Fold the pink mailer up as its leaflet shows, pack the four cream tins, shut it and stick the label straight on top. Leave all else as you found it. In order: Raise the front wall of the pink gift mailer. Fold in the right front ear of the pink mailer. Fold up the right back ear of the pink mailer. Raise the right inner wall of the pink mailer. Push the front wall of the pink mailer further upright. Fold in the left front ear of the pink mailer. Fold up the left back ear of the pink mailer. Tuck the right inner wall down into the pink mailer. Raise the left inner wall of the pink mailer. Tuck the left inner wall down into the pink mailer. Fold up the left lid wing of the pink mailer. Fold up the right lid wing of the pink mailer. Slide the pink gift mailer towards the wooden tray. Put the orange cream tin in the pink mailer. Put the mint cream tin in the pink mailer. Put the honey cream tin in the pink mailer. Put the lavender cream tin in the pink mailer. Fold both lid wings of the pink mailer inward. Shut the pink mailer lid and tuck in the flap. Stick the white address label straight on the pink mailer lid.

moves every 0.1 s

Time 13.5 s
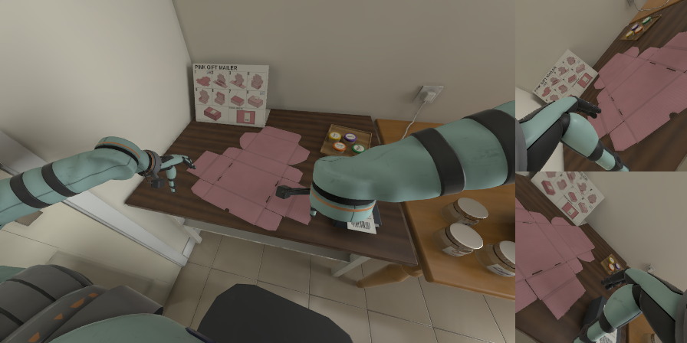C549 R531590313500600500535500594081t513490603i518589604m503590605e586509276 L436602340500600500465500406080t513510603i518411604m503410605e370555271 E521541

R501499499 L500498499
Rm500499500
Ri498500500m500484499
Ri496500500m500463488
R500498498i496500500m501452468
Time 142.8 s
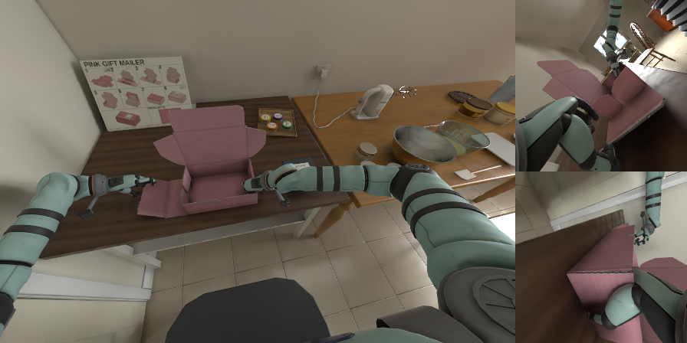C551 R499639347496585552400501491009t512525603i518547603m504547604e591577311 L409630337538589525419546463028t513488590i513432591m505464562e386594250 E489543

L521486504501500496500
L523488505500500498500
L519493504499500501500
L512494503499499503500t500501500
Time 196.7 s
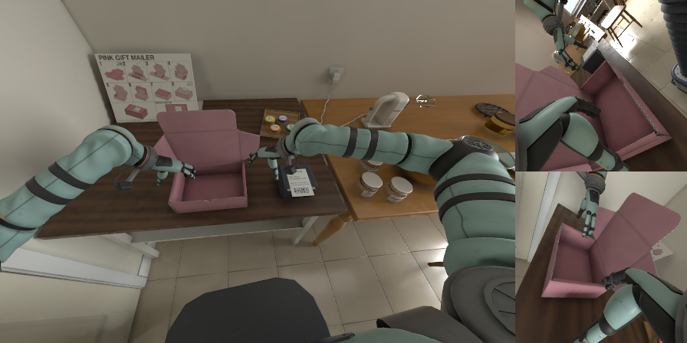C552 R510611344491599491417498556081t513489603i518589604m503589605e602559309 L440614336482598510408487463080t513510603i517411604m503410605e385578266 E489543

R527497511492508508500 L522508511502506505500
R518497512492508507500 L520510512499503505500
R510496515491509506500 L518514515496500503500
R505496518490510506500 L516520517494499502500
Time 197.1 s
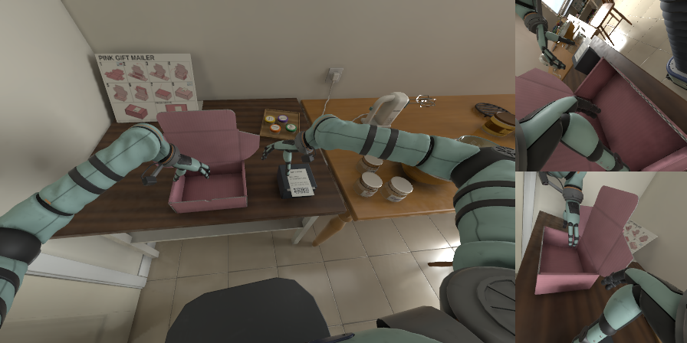C552 R518609350478596481426497567081t513489603i518589604m503589605e607558304 L449619342476597509407480468080t513510603i517411604m503410605e394580275 E489543

R502496521490510506500 L513525518493499502500
R501496522489510507500 L510529515494499501500
R499496519489511507500 L505533509
R495496514491511507500 L502530504
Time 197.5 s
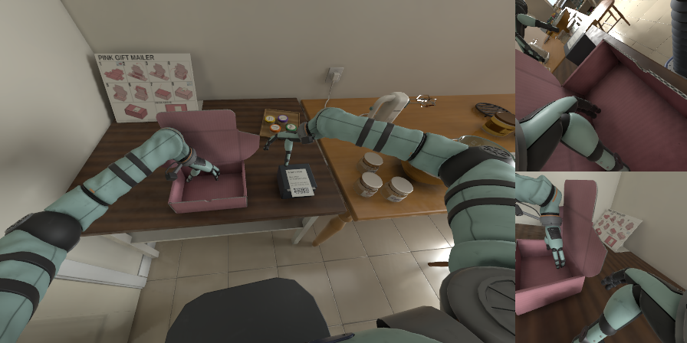C552 R519608359465588469437502578081t513489603i518589604m503589605e604560306 L453633348474597500408475469080t513510603i517411604m503410605e405584281 E489543

R489496509492512508500 L500520501
R482496504492512508500 L499512499
R475496500492512508500 L499508498
R477498500494510507500 Lm501499501
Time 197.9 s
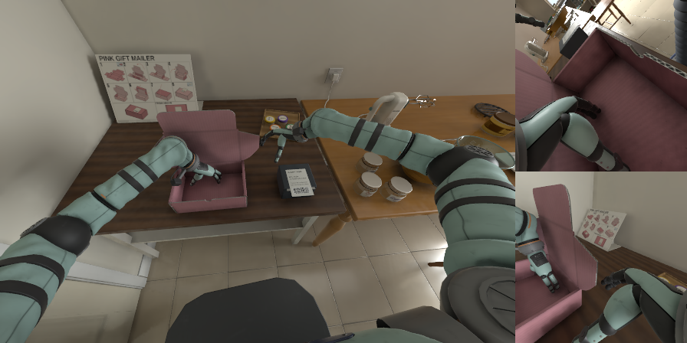C551 R511607362449579466452506587081t513489603i518589604m503589605e600562309 L454638350475597502408477469080t513510603i517411604m502412604e407587281 E489543

R487499500 L498507499m501498501
R496499500500501501500 Lm502497501
hold
Lm501495501
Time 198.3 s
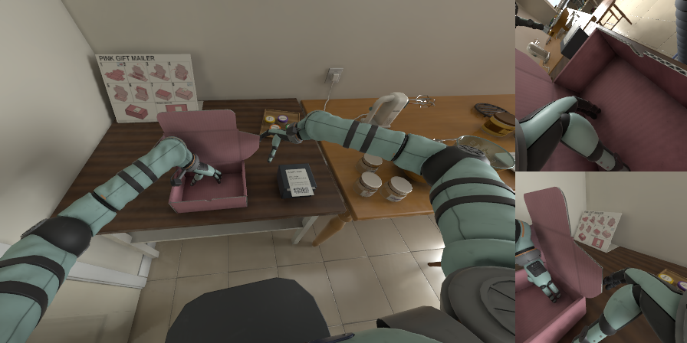C551 R507607362445576467455506589081t513489603i518589604m503589605e599563310 L454638350477597503407479469080t513510603i517411604m503413604e407587281 E489543

Li501500500m501495502
Lm501494502
R500499501
Lm502493501
Li499500500
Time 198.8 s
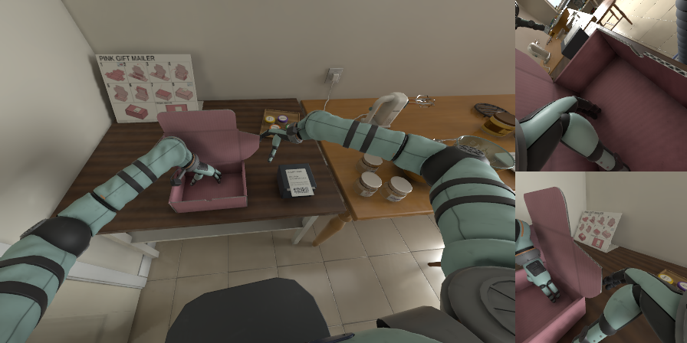C551 R508607363445576467455506589081t513489603i518589604m503589605e599563310 L454638350477597503407479468080t513510603i518411604m504413606e407587281 E489543

Lm502492500
hold
Lm501491499
hold
Lm501491499
Lm501490499
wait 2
Lm501490499
Lm500489499
hold
R500499493
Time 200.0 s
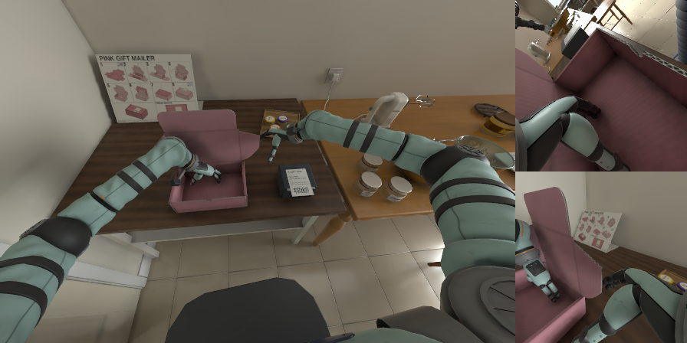C551 R508606362445576467455506589081t513489603i518589604m503589605e599563310 L454638350477597503407479468080t513510603i517411604m504412605e407587281 E489543

R500500485
R501502478501498501500 Lm500488498
R501504473503496502500
R498504472504494502500
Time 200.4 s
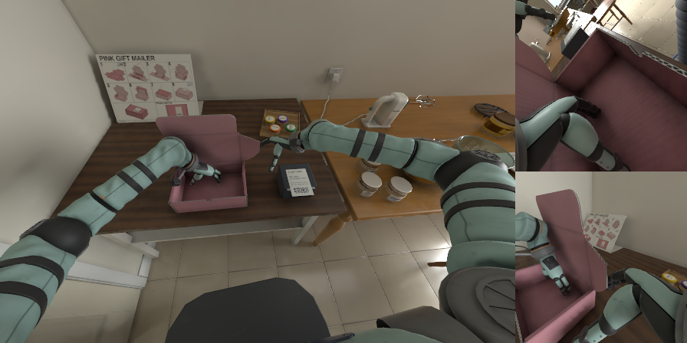C551 R508608352445577468452502588081t513489603i517591603m503589605e604563307 L454638350477597503407479468080t513510603i517411604m504412605e406587281 E489543

R492504474505493503500 Lm500488498
R486503478505494503500
R481502482504494503500i502497501 Lm500487498
R479501488504494503500i502496501e490507506
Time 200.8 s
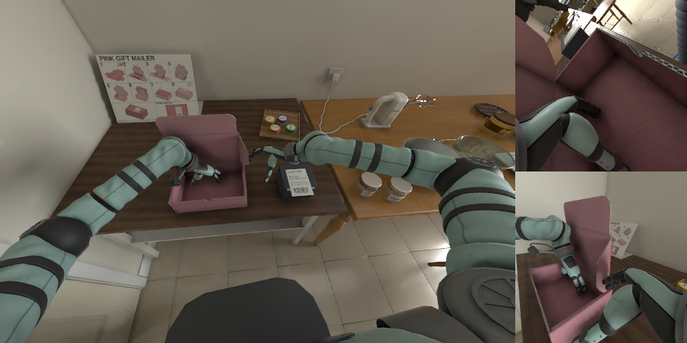C551 R502609344444576468445494583081t512489603i516591603m503589605e605566305 L454638350477597503407479468080t513510603i517411604m504412605e406587281 E489543

R480500494504494503500
R483500498503496502500i503497501 Lm500486498
R488500499502497501500
R502500498501499500500i502497501
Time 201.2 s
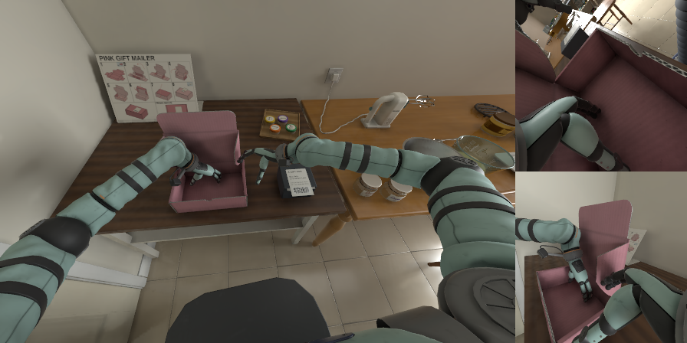C551 R496609342444576469440489580081t513489603i518587604m503589605e601568308 L454638350477597503407479468080t513510603i517411604m504411605e407587281 E489543

R519500497501501497500i501496501
R531500496503500495500i500496501
R537499497504497494500i500496501 Lm500486497
R528499498503497495500
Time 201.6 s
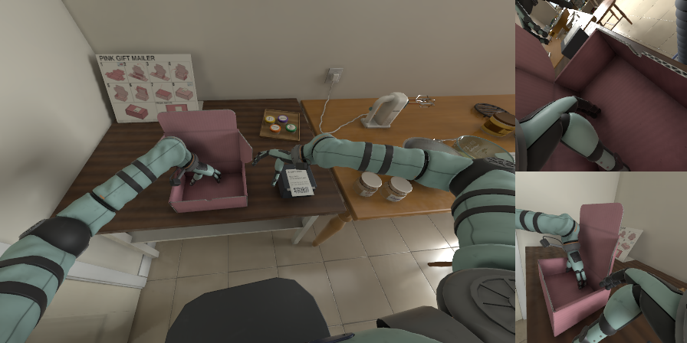C551 R510610341450582472439489578081t513489603i519582605m503589605e609563303 L454638350477597503408479468080t513510603i517411604m503411605e406587281 E489543

R512499499i499504500
Ri499507499
hold
hold
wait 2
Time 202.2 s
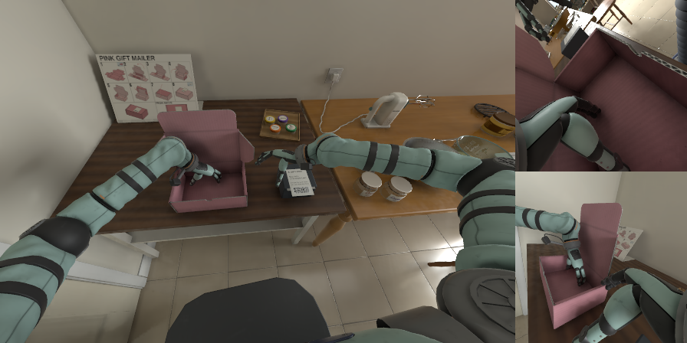C551 R511610341451582472438490578081t513489603i518589604m503589605e611562301 L454638350477597503407479468080t513510603i517411604m504411605e407587281 E489543

R501500501
Lm500486497
hold
hold
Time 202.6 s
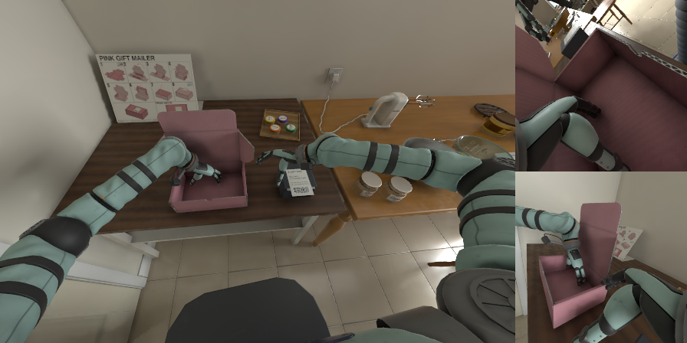C551 R511610341451582472438490578081t513489603i518589604m503589605e611562301 L454638350477597503408479468080t513510603i517411604m504411605e407587281 E489543

R515490495504502497500
R526480492507505495500
R514477500509507494500 Lm500485498
R495477513510508493500
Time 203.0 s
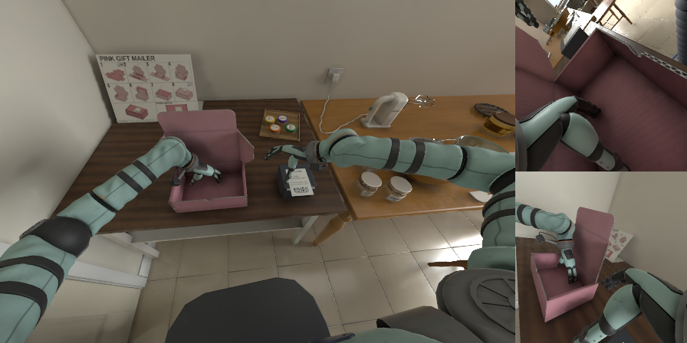C551 R517602341456588485444485581081t513489603i518589604m503589605e616555297 L454638350477597503408479468080t513510603i517411604m503411605e406587281 E489543

R486472525511510493500 Lm500485498
R485467532512512493500 L499507499
R485470537511513492500 L499502498m500485497
R486476538509513492500 L500497496
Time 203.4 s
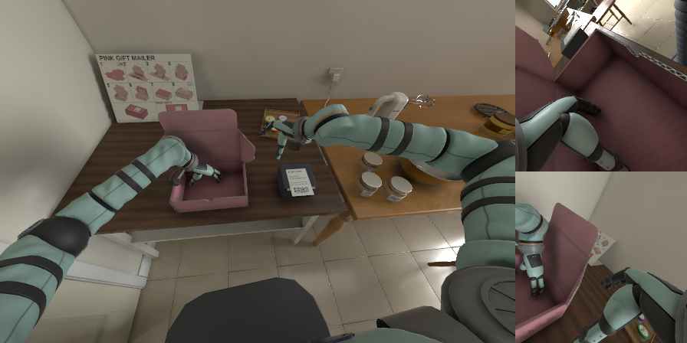C552 R512590356466594507457477587081t513489603i518589604m503589605e608554305 L454637349476597502408478469080t513510603i517411604m503402605e406587281 E489543

R487478530507512493500 L500492495
R488476521506511493500 L499488493500499502500m500500499e496498498
R481477515505511493500 L499491487506497503500m500510502
R473480513505510493500 L499499482511496503500m500513502
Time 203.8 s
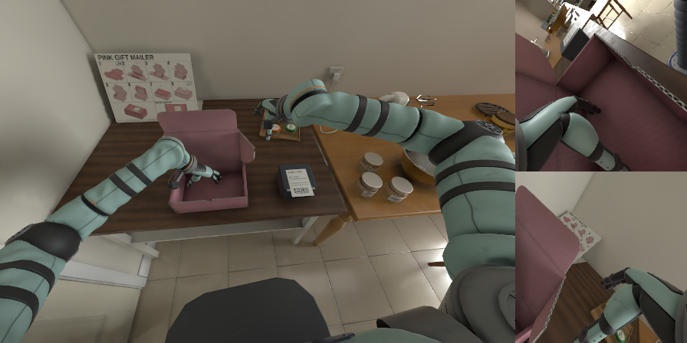C552 R505581366478595520470474592081t513489603i518589604m503589605e595551313 L453634345472596507409476465080t513511603i517411604m503402604e403587277 E489543

R467486511504509493500 L499505483513495503500
R464492509504508494500 L501507486513495503500
R461497506505506495500 L501507491508497502500m500502500
R458500503505505496500 L501507496
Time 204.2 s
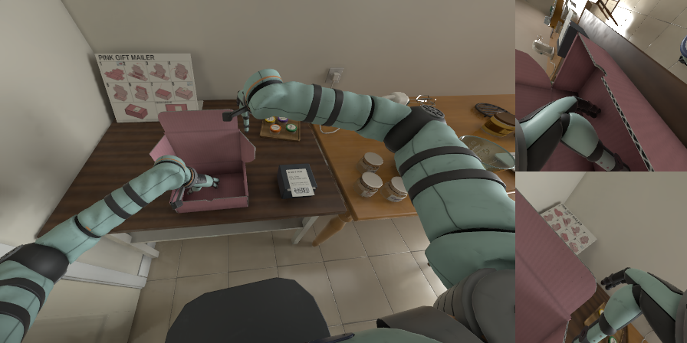C552 R489578371489595528477470593081t513489603i518589604m503589605e576550322 L453638341468593519413479456080t513510603i517411604m503410605e399592269 E489543

R452504500507504497500 L501507499
R451507498508502498500e448505504 L500508499
R468505498505501499500 L499509499i502499500
L499508500499499502500
